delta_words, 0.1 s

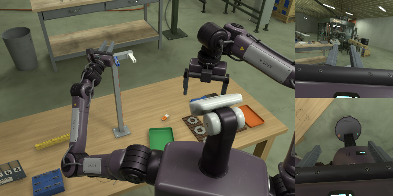R 180 559 698, 0 100 0, 97 0 -25, 110. L -186 582 1100, 27 -24 93, 96 -4 -28, 26. Camera 1252, -1 64 77, 100 1 0

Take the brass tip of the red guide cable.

R right 0 tipaway 0 L right 9 down 48 near 19 tipnear 12 ccw 1 tipleft 5
